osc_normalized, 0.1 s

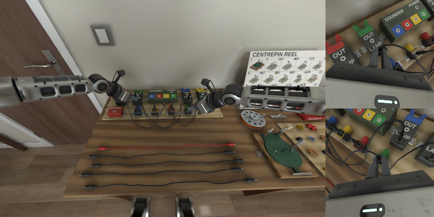R 506 -146 59, 44 47 -76, 73 -68 0, 10. L 575 156 63, 46 -44 -77, -69 -73 0, 10. Base. Head 0 47. Camera 119 0 464, 68 0 -73, 0 -100 0

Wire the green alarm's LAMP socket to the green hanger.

[0.000, -0.001, 0.003, 0.005, -0.002, 0.000, 0.99, 0.000, 0.000, 0.000, 0.000, 0.000, 0.000, 1.00, 0.000, 0.000, 0.000, 0.000, 0.000]
